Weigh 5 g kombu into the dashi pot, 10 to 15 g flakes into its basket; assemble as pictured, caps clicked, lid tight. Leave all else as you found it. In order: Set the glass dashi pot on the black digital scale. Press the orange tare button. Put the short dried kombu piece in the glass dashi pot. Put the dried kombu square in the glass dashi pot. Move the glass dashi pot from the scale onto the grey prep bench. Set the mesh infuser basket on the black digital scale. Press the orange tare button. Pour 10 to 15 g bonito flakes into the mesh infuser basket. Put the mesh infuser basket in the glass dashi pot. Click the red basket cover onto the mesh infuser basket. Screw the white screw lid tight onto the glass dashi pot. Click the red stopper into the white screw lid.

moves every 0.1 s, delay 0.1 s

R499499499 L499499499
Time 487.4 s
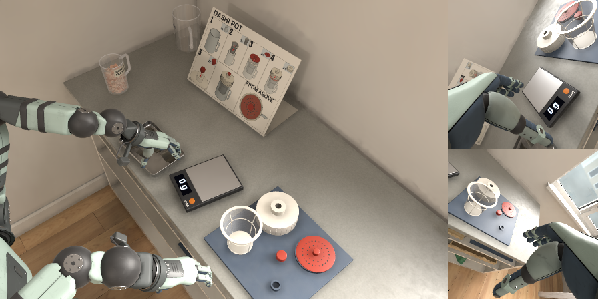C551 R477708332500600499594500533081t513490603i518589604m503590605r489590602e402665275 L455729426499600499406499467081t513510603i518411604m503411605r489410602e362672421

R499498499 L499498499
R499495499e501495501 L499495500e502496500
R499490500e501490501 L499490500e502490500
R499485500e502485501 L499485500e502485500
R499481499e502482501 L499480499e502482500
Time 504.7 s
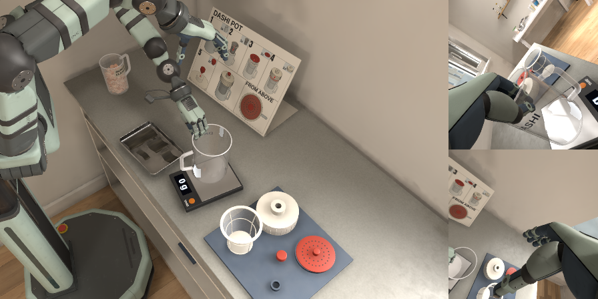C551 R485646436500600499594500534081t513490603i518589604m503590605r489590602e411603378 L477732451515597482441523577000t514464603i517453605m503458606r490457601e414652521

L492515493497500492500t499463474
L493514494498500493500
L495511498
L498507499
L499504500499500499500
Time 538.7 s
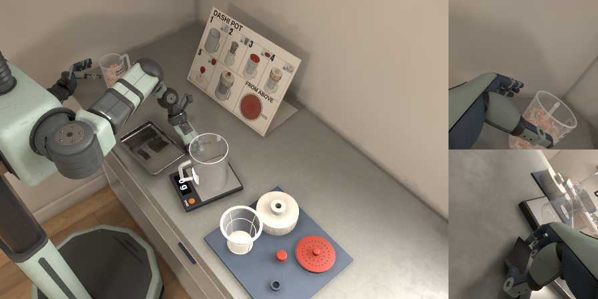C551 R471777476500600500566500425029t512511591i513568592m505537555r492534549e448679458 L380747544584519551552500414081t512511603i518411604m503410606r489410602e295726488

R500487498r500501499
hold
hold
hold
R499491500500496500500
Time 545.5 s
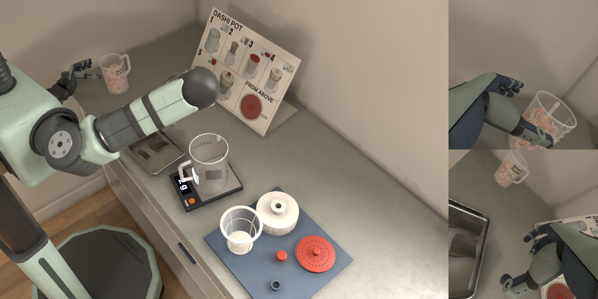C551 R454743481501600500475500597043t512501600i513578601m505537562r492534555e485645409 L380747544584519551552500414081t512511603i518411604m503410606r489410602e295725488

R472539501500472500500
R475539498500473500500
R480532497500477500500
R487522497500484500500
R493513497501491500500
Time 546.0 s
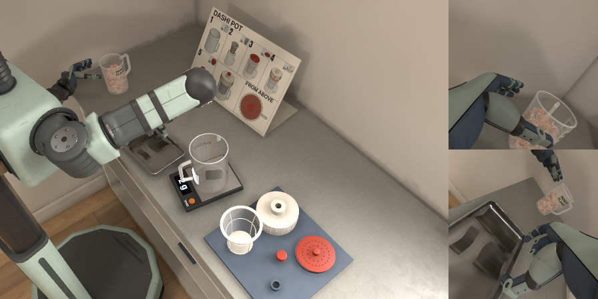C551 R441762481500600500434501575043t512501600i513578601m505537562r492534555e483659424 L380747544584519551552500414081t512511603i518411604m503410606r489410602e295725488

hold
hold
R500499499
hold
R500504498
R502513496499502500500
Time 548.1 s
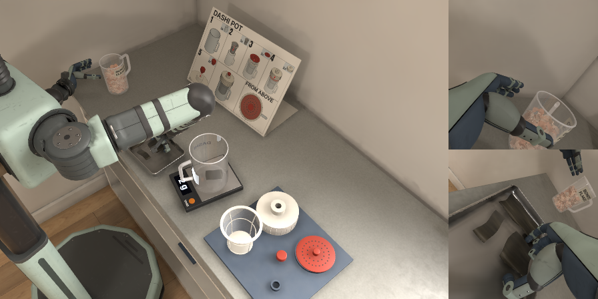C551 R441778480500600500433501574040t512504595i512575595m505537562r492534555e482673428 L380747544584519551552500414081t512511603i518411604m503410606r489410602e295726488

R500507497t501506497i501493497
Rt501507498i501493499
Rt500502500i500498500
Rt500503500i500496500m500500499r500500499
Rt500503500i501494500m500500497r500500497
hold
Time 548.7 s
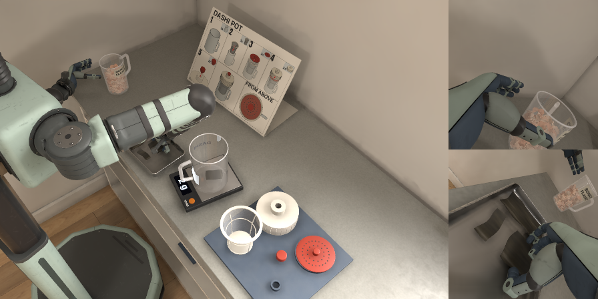C551 R441779480500600500433500574031t513510591i513571591m505537562r492534555e482674428 L380747544584519551552500414081t512511603i518411604m503410606r489410602e295726488

Rm500500497
Rm500500497r500500498
hold
R500504497500500500500
Ri500495500m500500498r500500498
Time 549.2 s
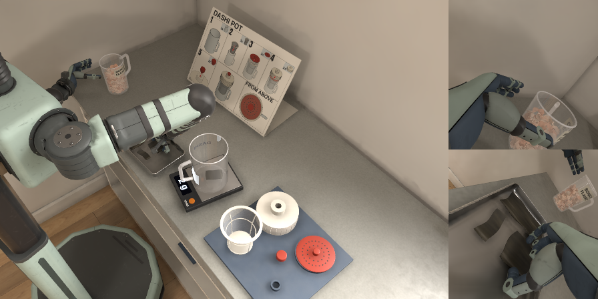C551 R441779480500600500433500574031t513510591i513570591m505537557r492534551e482674428 L380747544584519551552500414081t512511603i518411604m503410606r489410602e295726488

R500502497
R500497497
R500492498m500501499r500501499
R499487498r500501499
R499482499t500505499i501495499
R499480499
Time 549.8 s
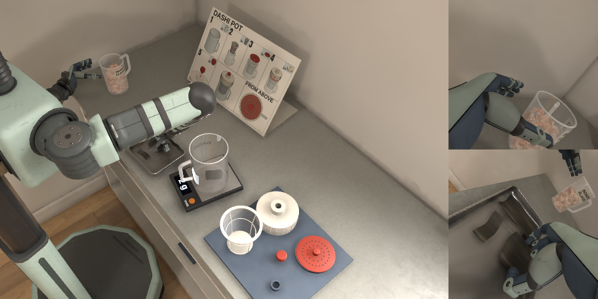C551 R441776479500600500433500574030t513510591i513568592m505537554r492535549e483672427 L380747544584519551552500414081t512511603i518411604m503410606r489410602e295726488

R500484500
R500492500
hold
hold
R502490497
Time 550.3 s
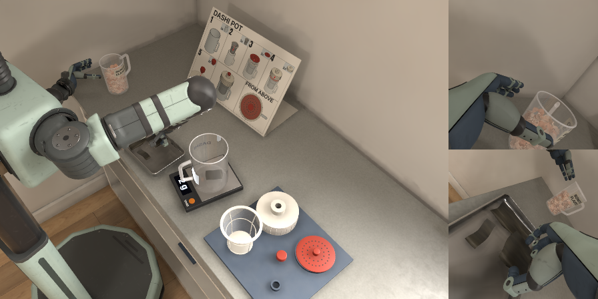C551 R441770479500600500433500574029t513511591i513569592m505538554r492535548e483667426 L380747544584519551552500414081t512511603i518411604m503410606r489410602e295726488

R505479494
R510466491
R514456487500499501500e506467472
R517450485e505463465
R519448483500499500500e502463462
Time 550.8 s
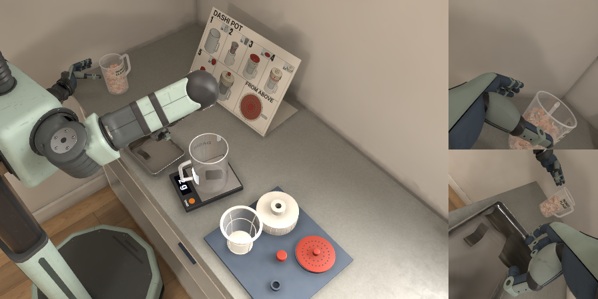C551 R445757476500600500432500574028t513512591i513568591m505538554r492535548e485656418 L380747544584519551552500414081t512511603i518411604m503410606r489410602e295726488

R521449482500499500500
R523450480500498500500
R527454477
R531458474
R536467470499499501500
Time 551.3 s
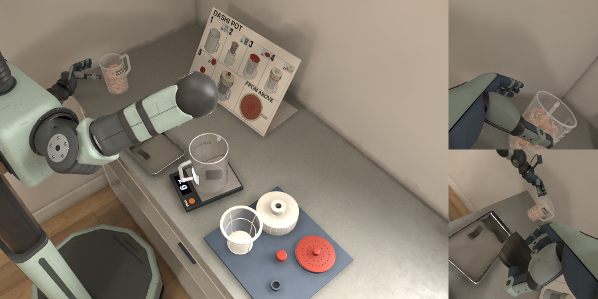C551 R457731466500600500431500572028t513512591i513568591m505538554r492535548e484638395 L380747544584519551552500414081t512511603i518411604m503410606r489410602e295725488

R540475467499498501500
R543488465
R544499464500499500500e499507473
R539510468e501510482
R530516474499499499500e503509492
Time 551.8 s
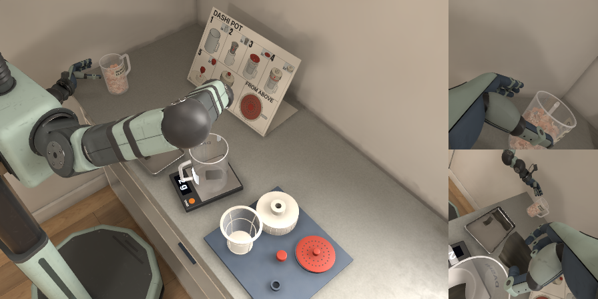C551 R478720449499600500429499571029t513512591i513568591m505538554r492535548e482636375 L380747544584519551552500414081t512511603i518411604m503410606r489410602e295725488

R517518486499499499500
R505517495
R500511499
hold
hold
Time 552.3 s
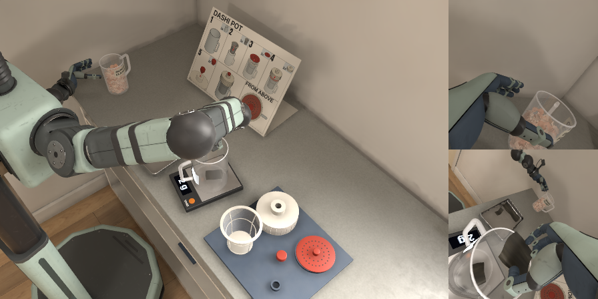C551 R487728442500600500429500570029t513512591i513568591m505538554r492535548e483640373 L380747544584519551552500414081t512511603i518411604m503410606r489410602e295725488

hold
hold
hold
Rt501502502i500498504m500499503
Rt503496509i499508510m499499519r500496510
Rt498487513i502517513m498518543r499503536
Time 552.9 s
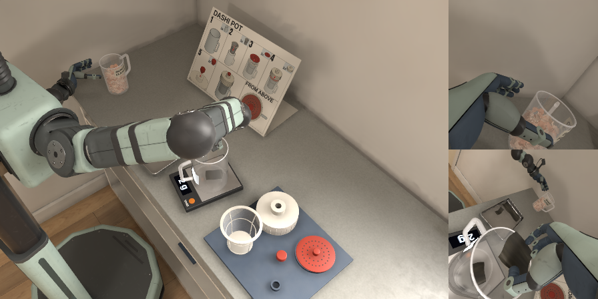C551 R487728442500600500429500570028t513512591i513568592m505537555r492535548e483640373 L380747544584519551552500414081t512511603i518411604m503410606r489410602e295725488

Rt497481510i503519508m498541546r498530552
Rt499483504i504511502m499552530r497555542
Rt501490499i503504499m500538509r499549519
Rt501495499i502501500
Rm500506499r500512498
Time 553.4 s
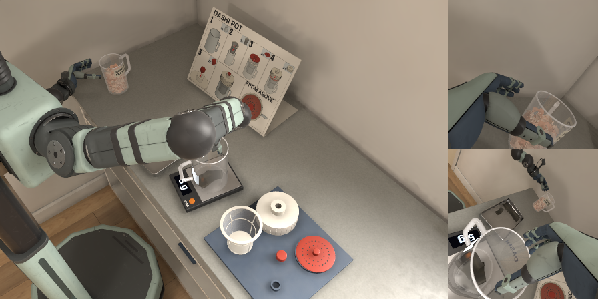C551 R487728442500600500429500570081t513492604i516589604m503583606r489578604e483640373 L380747544584519551552500414081t512511603i518411604m503410606r489410602e295725488

hold
R499499499t500505502i500498501m500499500r500502499
R504496494502498502500t500509501i500494501m500495500r500496499
R510492488504496505500t500511501i500491501m500492500r500492500
R517488480507494508500t500510500i500490500m500490500r500490500
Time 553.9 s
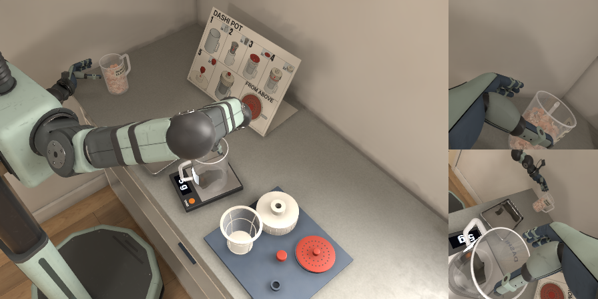C551 R488728441499600500428499569081t513493604i517586605m503587605r489587602e483640373 L380747544584519551552500414081t512511603i518411604m503410606r489410602e295725488

R522485474509493509500i500490500m500489500r500489500
R520486477508494508500t500504499i500490500m500489500r500489500
R513490484505496506500t500503499i500490500m500489500r500489500
R506495492502497503500t500506500i500489500m500489500r500489500
Rt500509500i500489500m500489500r500489500
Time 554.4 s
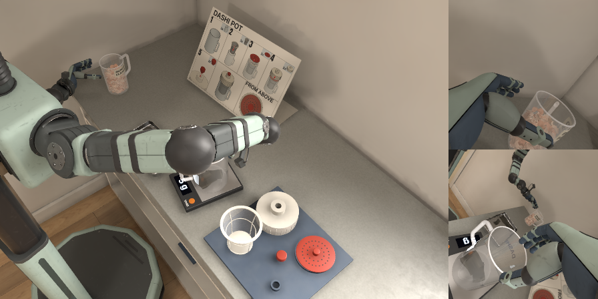C551 R497721431484598513423480560053t513504605i517569606m504571605r489571602e483643367 L380747543584519551552500414081t512511603i518411604m503410606r489410602e295725488

Rt500509500i500495500m500495500r500495500
Rt500509500i500496500m500495500r500495500
Rt500502499i500497499m500499499
Rt501517496i500488497m500493498r500498500
Rt500502500i501500500m500498500
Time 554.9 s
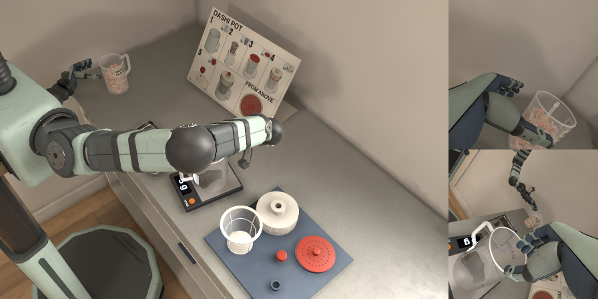C551 R497721431484598513422479559031t513516605i517559605m504560605r490560602e483643368 L380747544584519551552500414081t512511603i518411604m503410606r489410602e295725488

R498499499t500502500i500501500m500500501
Ri500505501
Rm500501500
hold
hold
R499506500498500497500
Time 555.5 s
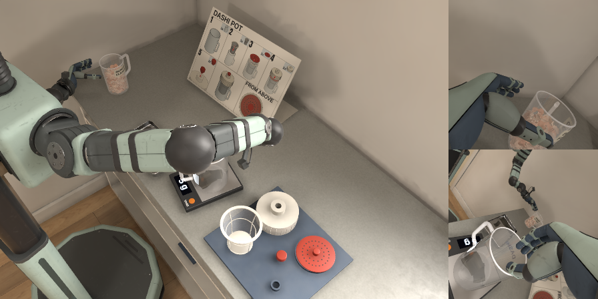C551 R497721431484598513422479559025t513520604i517558605m504559605r490559602e483643368 L380747544584519551552500414081t512511603i518411604m503410606r489410602e295725488

R498514500496500494500
R498523500494500493500
R498528500494501493500
R498528500496501495500
R499524500499500498500
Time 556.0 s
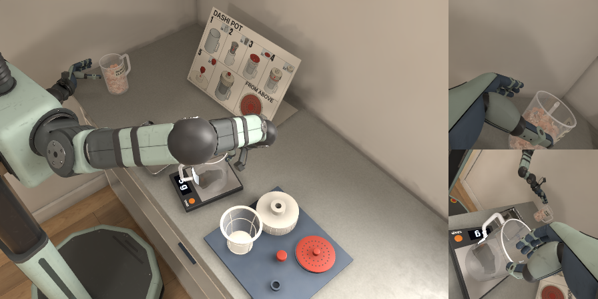C551 R497730431493600505421491561025t513520604i517558605m504559605r490559602e484643372 L380747544584519551552500414081t512511603i518411604m503410606r489410602e295725488

R500519499
R499515499
R499508499
hold
R499499500
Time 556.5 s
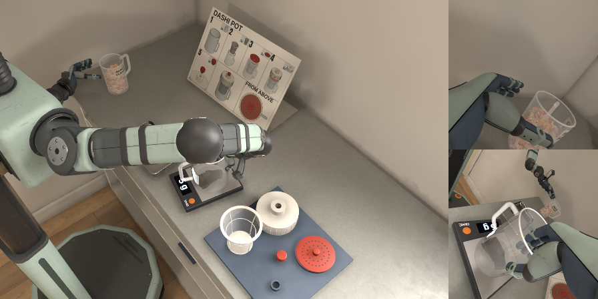C551 R497740431494600504421493561025t513520604i517558605m504559605r490559602e487647375 L380747544584519551552500414081t512511603i518411604m503410606r489410602e295725488

hold
Rm500499500r500498500
Rt500504500i500496500m500496500r500495500
Rr500495500
Ri500496500m500496500r500494500
Rt500503500i500496500m500495500r500494500
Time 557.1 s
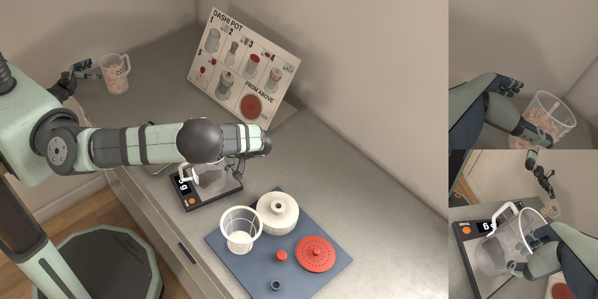C551 R497740431494600504421493561019t513523604i517555605m504555605r490554602e487647375 L380747544584519551552500414081t512511603i518411604m503410606r489410602e295725488

Rt500503500i500496500r500494500
Ri500496500m500495500r500494500
Rt500503500i500496500m500495500r500494500
Rt500503500i500496500m500495500r500499499
Rt500503500i500496500m500495500r500500499
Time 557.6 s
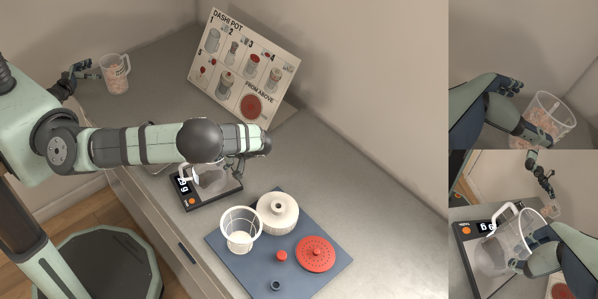C551 R497740431494600504421493561009t513527604i517549605m504548605r489547603e487647375 L380747544584519551552500414081t512511603i518411604m503410606r489410602e295725488

Rt500503500i500495500m500495500
Rt499504500i501500500m500496500
Ri500501500m500500499
Rt500504500m500501499
Rt501507498i499494498m500496498r500499500
